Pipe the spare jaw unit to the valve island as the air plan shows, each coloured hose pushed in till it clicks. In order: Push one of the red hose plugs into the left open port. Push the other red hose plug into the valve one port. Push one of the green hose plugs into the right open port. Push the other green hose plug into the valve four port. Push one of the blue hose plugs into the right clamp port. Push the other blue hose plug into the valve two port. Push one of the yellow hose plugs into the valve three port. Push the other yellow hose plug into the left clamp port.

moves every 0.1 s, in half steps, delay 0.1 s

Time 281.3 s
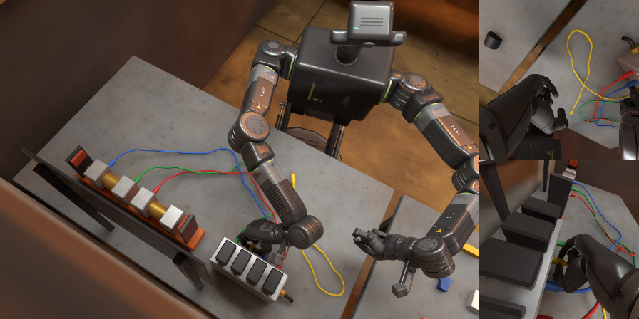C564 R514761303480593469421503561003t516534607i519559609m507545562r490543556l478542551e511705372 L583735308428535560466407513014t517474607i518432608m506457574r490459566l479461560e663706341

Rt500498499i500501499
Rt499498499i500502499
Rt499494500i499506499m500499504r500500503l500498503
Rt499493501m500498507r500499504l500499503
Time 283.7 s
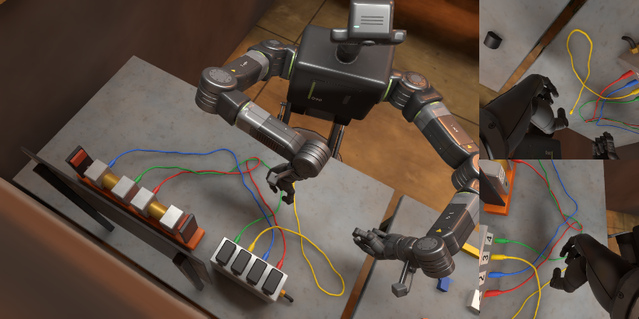C564 R536736337511588453455546576015t517526607i517568608m507544574r490540566l479539560e487683391 L583736308428535560466407513014t517474607i518432608m506457574r490459566l479461560e662706341

R523492538505532478500
R522494534508534482500
R519494530509536484500
R519496530509536484500
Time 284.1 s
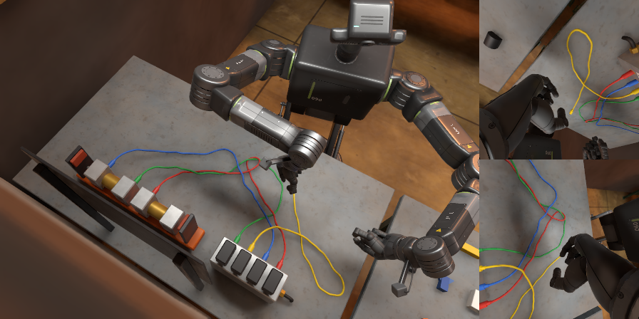C564 R541735344512588454481548586015t517526607i517568608m507544574r490540566l479539560e484683393 L583736308428535560466407513014t517474607i518432608m506457574r490459566l479461560e662706341

R516498527509536486500
R516498525512536489500
R516500523512536491500
R515502521512536491500e498498502
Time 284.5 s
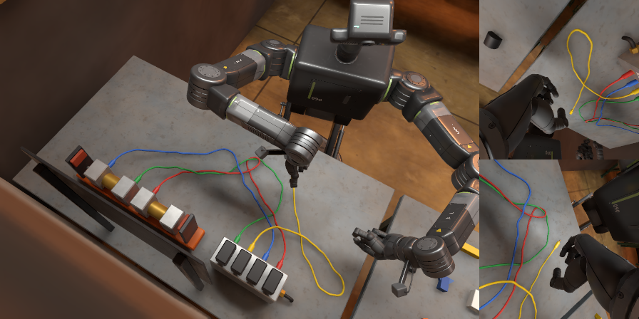C564 R545735350508590457508542590015t517526607i517568608m507544574r490540566l479539560e482684394 L583735308428535560466407513014t517474607i518432608m506457574r490459566l479461560e662706341

R514504517513538493500
R512502516513538495500
R511506514515536494500
R509506512515536494500
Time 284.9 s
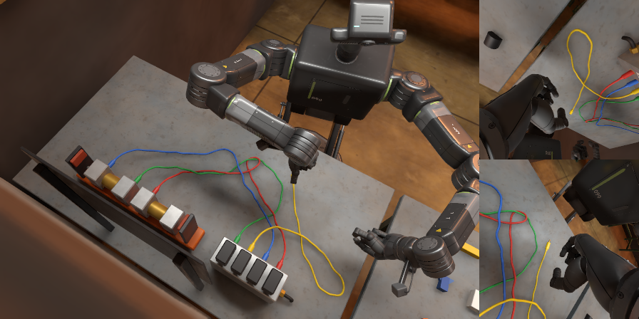C564 R547736353502593464534533588015t517526607i517568608m507544574r490540566l479539560e482684394 L583735308428535560466407513014t517474607i518432608m506457574r490459566l479461560e662706341

R509508510516536496500
R509508510516536498500
R509510510516536500500
R508510506516536500500
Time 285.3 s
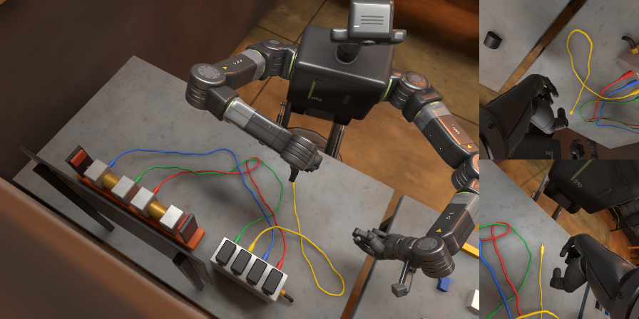C564 R549738355496597476556522580015t517526607i517568608m507544574r490540566l479539560e482684394 L583736308428535560466407513014t517474607i518432608m506457574r490459566l479461560e662706341

R505512505518536500500
R505514505518534500500
R505514505518534500500
R505514503519534502500
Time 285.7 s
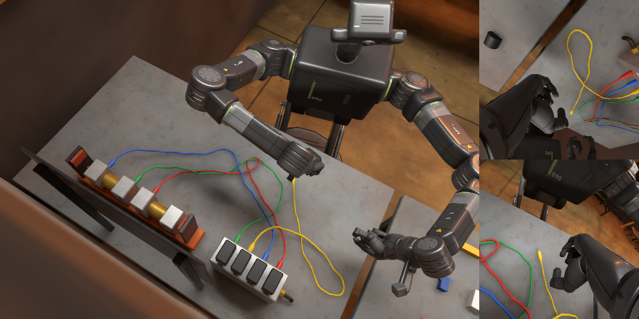C564 R550741357491599490574513565015t517526607i517568608m507544574r490540566l479539560e482686393 L583736308428535560466407513014t517474607i518432608m506457574r490459566l479461560e662706341

R502514502519534502500e505502495
R502516500519534502500
R502516500521534501500
R502518500521534501500
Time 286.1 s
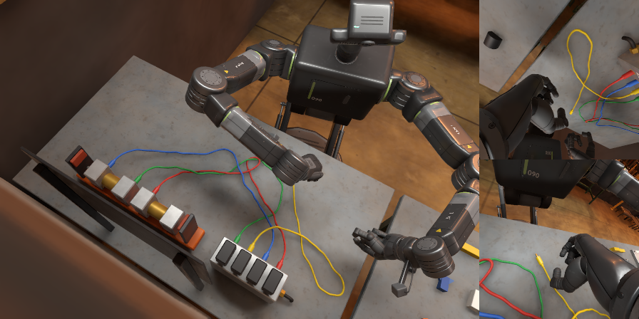C564 R551745357489599507588506547015t517526607i517568608m507544574r490540566l479539560e482687392 L583736308428535560466407513014t517474607i518432608m506457574r490459566l479461560e662706341

R500518498521534501500
R500520498521532501500
R500520498523532501500
R500520498523532501500
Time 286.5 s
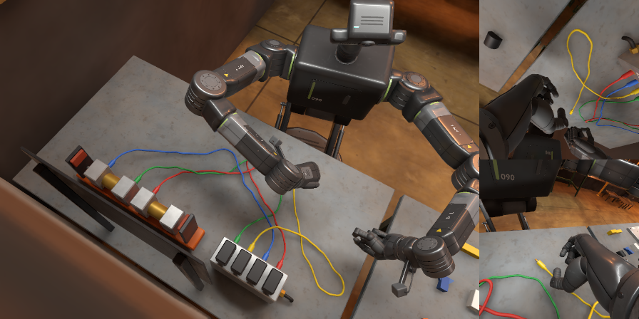C564 R551749357492597525597502525015t517526607i517568608m507544574r490540566l479539560e481690391 L583735308428535560466407513014t517474607i518432608m506457574r490459566l479461560e662706341

R498528500523530501500
R499542506521526501500
R498552511515520501500
R498556517508512500500
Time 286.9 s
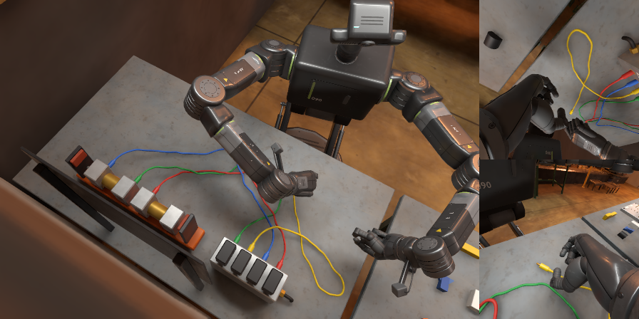C564 R552756357498591541600500505015t517526607i517568608m507544574r490540566l479539560e480695390 L583736308428535560466407513014t517474607i518432608m506457574r490459566l479461560e662706341

R498542517
R500522510
hold
R500498502
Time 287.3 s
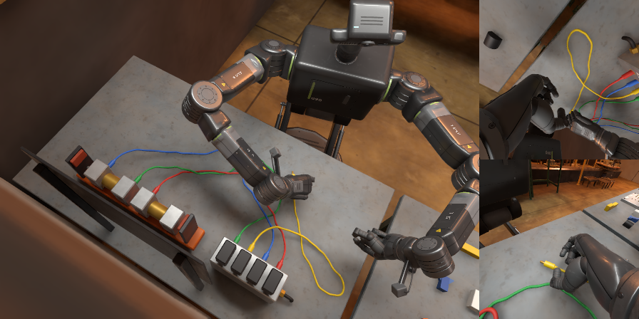C564 R551763360499590543600500502015t517526607i517568608m507544574r490540566l479539560e479697390 L583735308428535560466407513014t517474607i518432608m506457574r490459566l479461560e662706341

hold
hold
hold
R501518512498502500500
R501538520498504500500
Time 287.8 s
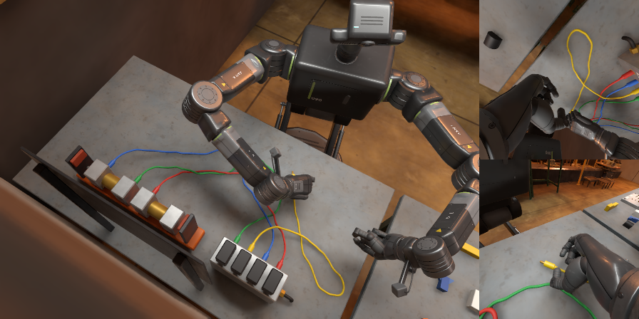C564 R552764360499591542600500502015t517526607i517568608m507544574r490540566l479539560e478698390 L583735308428535560466407513014t517474607i518432608m506457574r490459566l479461560e662706341

R501544522500504500500
R500538516
R500532510
R499526504
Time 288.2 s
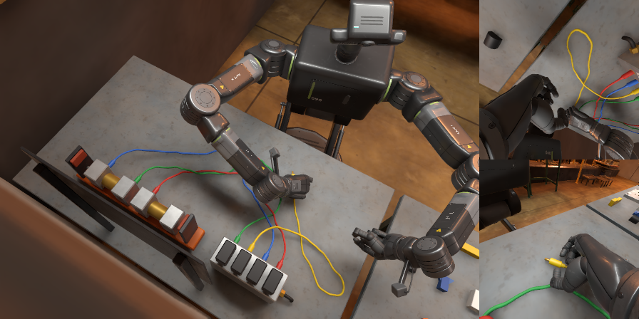C564 R552773363500591542600500500015t517526607i517568608m507544574r490540566l479539560e477701390 L583736308428535560466407513014t517474607i518432608m506457574r490459566l479461560e662706341

R498514502
hold
Rt500505500i501495500
hold
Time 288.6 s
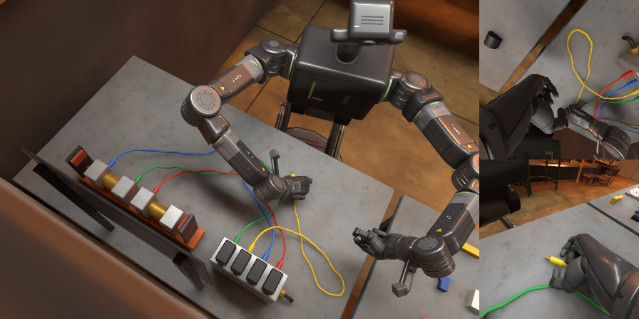C564 R552774363499591542600501500015t518525607i517567608m507544574r490540566l479539560e477702390 L583736308428535560466407513014t517474607i518432608m506457574r490459566l479461560e662706341

Ri501495500
Rt499502499i500495500
Rt498499499i500495500
Ri500495500
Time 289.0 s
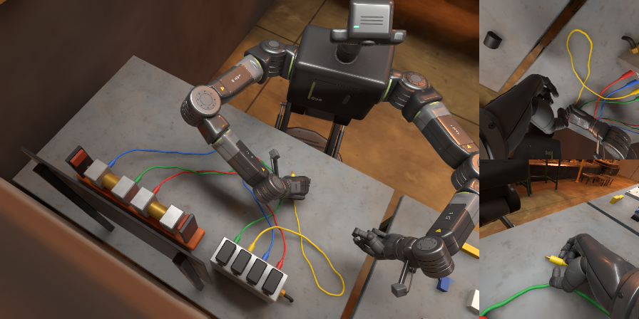C564 R552774363499591542600501500011t518526606i518560608m507544574r490540566l479539560e477702390 L583736308428535560466407513014t517474607i518432608m506457574r490459566l479461560e662706341

Ri501495500
Rt499500500i501495500
Ri500495500
Ri500495500
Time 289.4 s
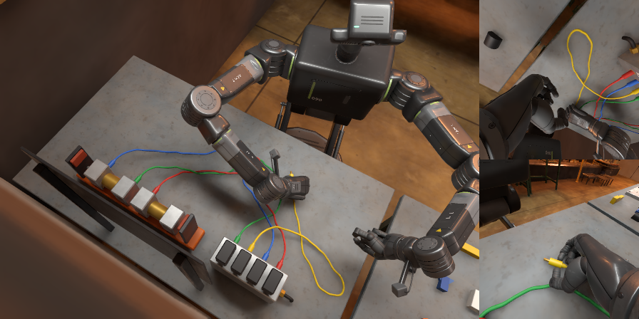C564 R552774363499591542600501500009t518525606i519554608m507544574r490540566l479539560e477702390 L583736308428535560466407513014t517474607i518432608m506457574r490459566l479461560e662706341

Ri500495500
Rt499505499i501497498
Rt500515495i502488492m500500498r500500498l500500498
Rt502524489i505481485m500500497r500500497
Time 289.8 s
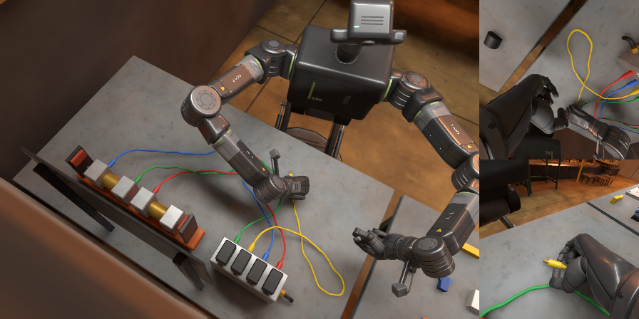C564 R552774363499591542600501500005t519528606i520552608m507544573r490540566l479539559e477702390 L583736308428535560466407513014t517474607i518432608m506457574r490459566l479461560e662706341

R501496504t502526486i505478482m500500497l501500497
R501482504i505477481m500500497r500500497
R501466504500502498500t502525484i506476480m500500497r500500497l501501497
R500452502t501521487i505478483m500500497r500500497
